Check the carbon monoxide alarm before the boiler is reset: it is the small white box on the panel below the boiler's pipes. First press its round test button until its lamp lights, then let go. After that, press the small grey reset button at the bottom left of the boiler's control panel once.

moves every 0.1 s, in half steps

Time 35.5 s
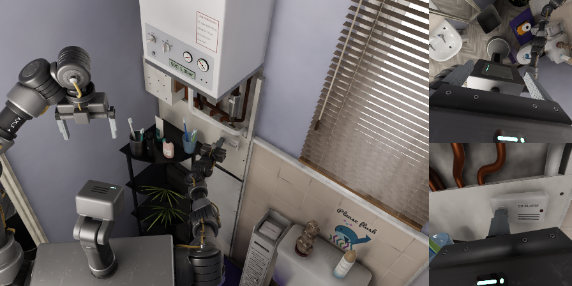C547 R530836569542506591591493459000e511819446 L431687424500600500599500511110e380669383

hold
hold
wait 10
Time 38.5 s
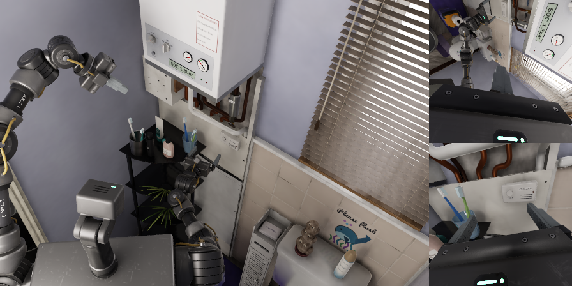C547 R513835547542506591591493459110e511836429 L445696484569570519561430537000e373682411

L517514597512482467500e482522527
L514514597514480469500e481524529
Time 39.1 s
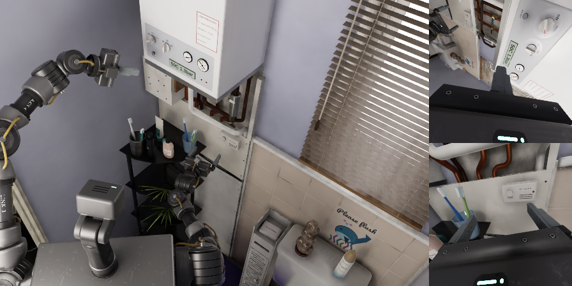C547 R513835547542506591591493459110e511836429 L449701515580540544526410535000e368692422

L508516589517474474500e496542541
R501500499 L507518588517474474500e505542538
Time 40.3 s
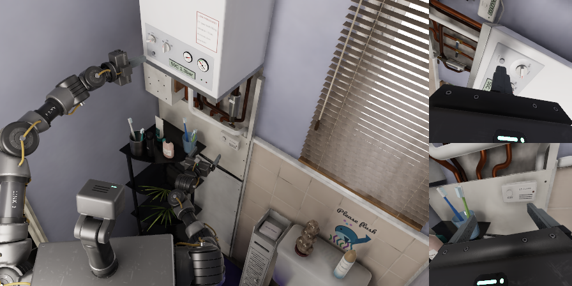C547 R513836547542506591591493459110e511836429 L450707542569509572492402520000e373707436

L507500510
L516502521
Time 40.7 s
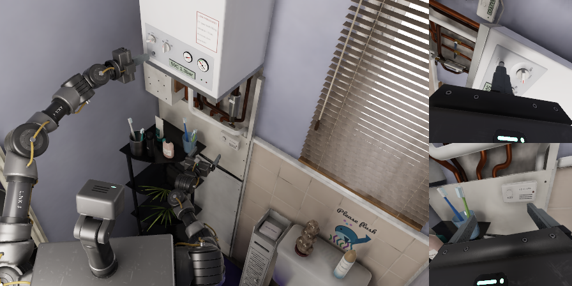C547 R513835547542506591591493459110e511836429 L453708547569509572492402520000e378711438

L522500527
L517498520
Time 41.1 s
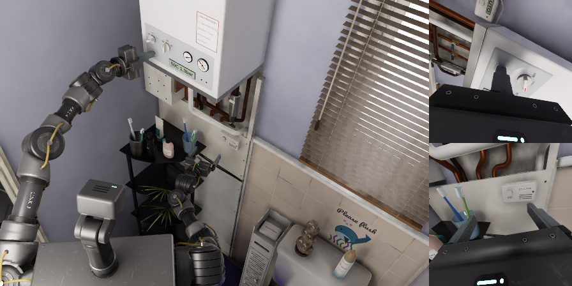C547 R513835547542506591591493459110e511836429 L457708551569509572492402520000e387717441

L507500510
L507500510
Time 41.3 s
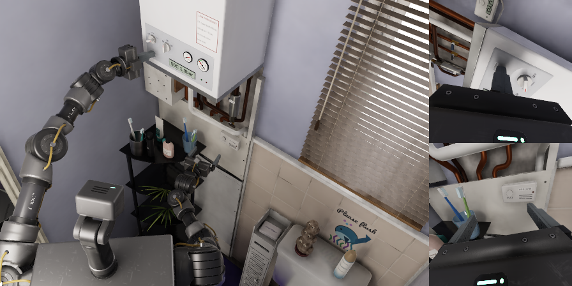C547 R513835547542506591591493459110e511836429 L457708551569509572492402520000e389719442

hold
hold
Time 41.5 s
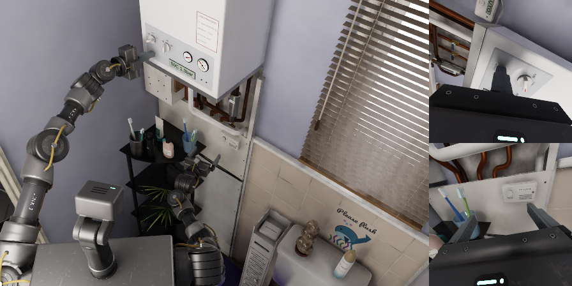C547 R512835547542506591591493459110e511836429 L457708551569510572492402521000e390720442

hold
L494500494
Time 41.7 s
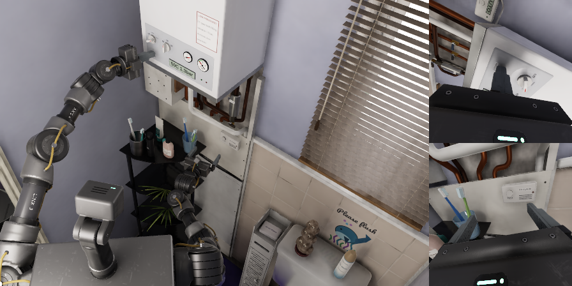C547 R513835547542506591591493459110e511836429 L457708551569510572492402521000e390720442

L481500479
L464500457
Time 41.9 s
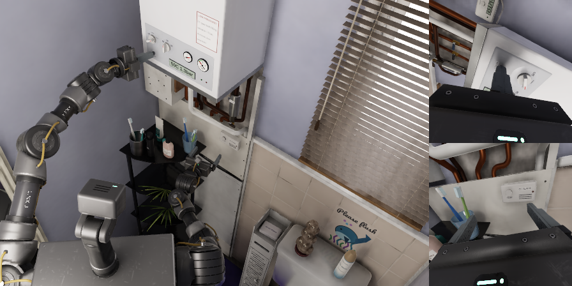C547 R514836548542506591591493458110e511836429 L455708549569509572492402520000e384715441

L451498438500500500540
L443496430500500500540
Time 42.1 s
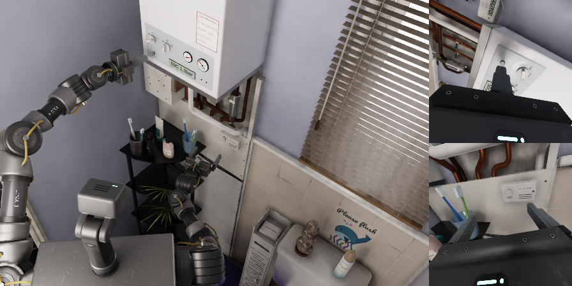C547 R513836548542506591591493458110e511836429 L449708542568509572492402520000e374708437

R497496497 L447498431500500500540e408462460
L460500447500500500540e426478467
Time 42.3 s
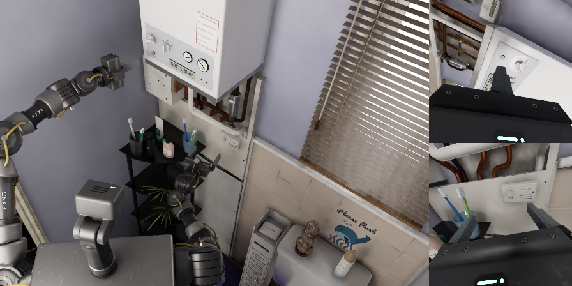C547 R513835547542506591591493459110e511836429 L443707535568509573491402520000e364704432

L473502462499502501540
L483502478499502501540
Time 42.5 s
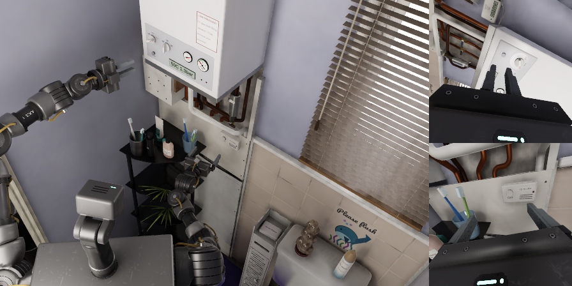C547 R513835547542506591591493459110e511836429 L441708531569509572492402520027e358702429

L490500485500500500540
L496500490500500500540
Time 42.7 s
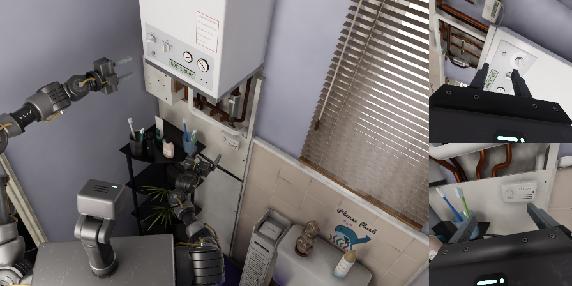C547 R513836548542506591591493459110e511836429 L440708530568509572492402520056e356701428

L497500494500500500540
L499500499500500500540
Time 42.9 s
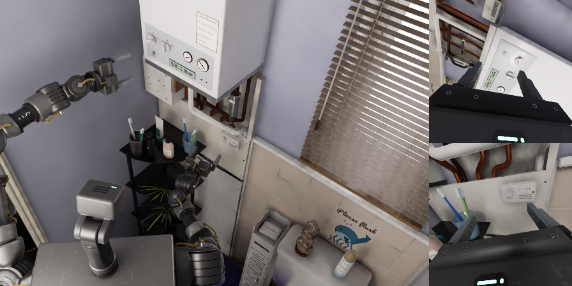C547 R513835547542506591591493459110e511836429 L440708530568509572492402520085e356701428

L500500503500500500532
hold
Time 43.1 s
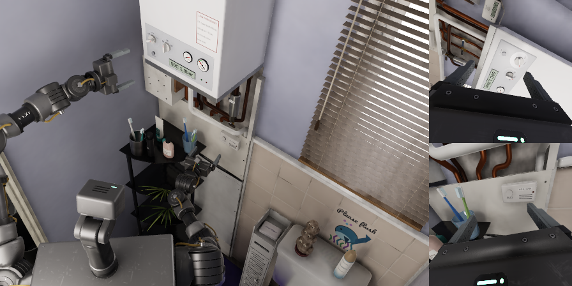C547 R513835548542506591591493459110e511836429 L440708530568509572492402520110e356701428

hold
hold
L500498497
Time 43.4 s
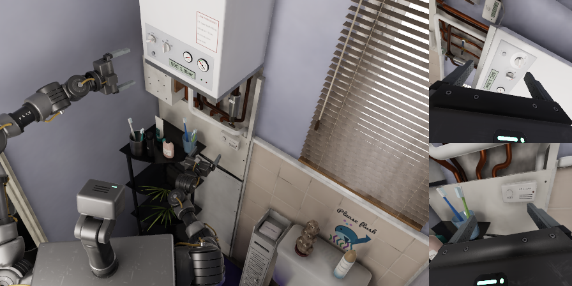C547 R513836548542506591591493459110e511836429 L440708530568509572492402520110e356701428

L500498497
hold
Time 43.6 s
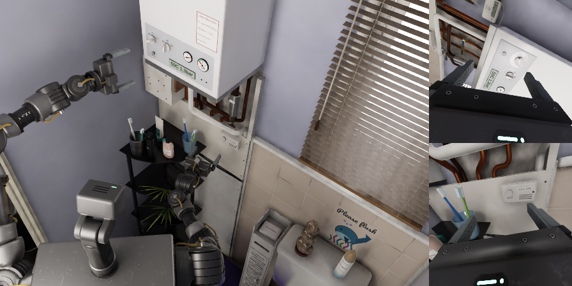C547 R513835547542506591591493459110e511836429 L440708530569509572492402520110e356701428

hold
hold
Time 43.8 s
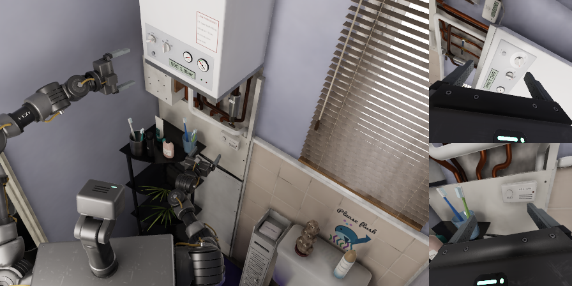C547 R513835548542506591591493459110e511836429 L440708530569509572492402520110e356701428

hold
hold
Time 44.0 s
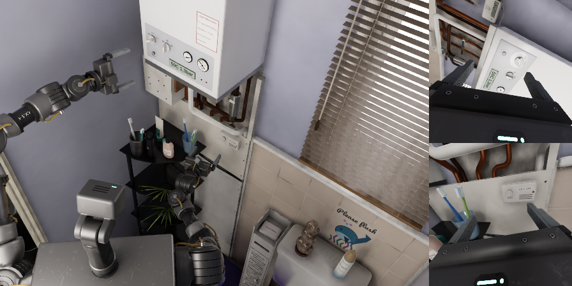C547 R513836548542506591591493459110e511836429 L440708530569509572492402520110e356701428

hold
hold
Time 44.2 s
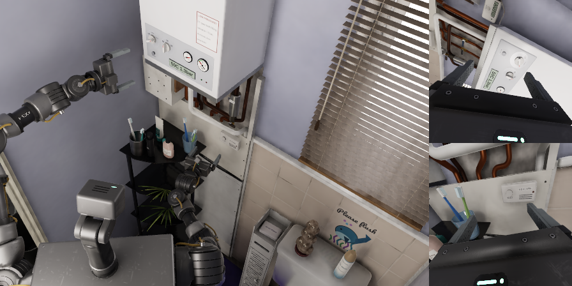C547 R513835548542506591591493459110e511836429 L440708530569509572492402520110e356701428

hold
hold
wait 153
done
